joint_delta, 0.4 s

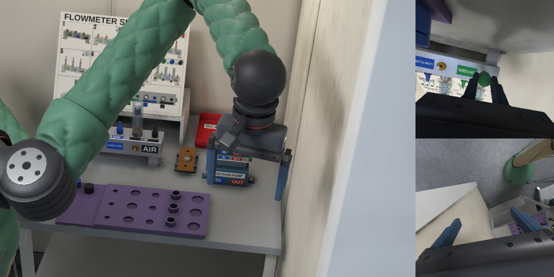R joints 121 14 53 130 49 91 26, 80 -649 564, 0 0 -100, 0 100 0, 110. L joints 88 18 -132 118 4 -107 -47, 705 34 74, 96 20 -20, -21 98 0, 27. Torso joints 764. Base. Camera -871 -811 1272, 82 20 -54, 28 -96 7

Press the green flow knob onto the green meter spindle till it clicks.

R500501501500501500500500 L479522528490473513465473 B500500500
